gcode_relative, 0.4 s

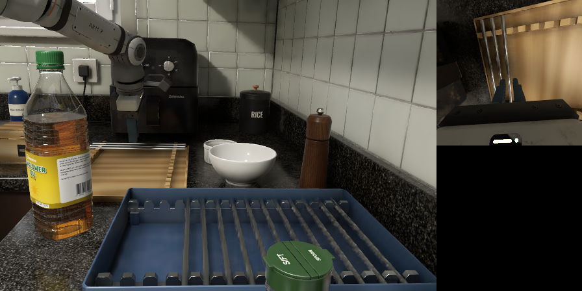R 420 708 972, 1 26 -97, -3 -97 -26, 15. Base. Camera 548 -226 1199, 10 96 -26, 100 -9 3

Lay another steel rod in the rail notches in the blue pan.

G91 G1 X-0.1 Y8.3 Z-29.0
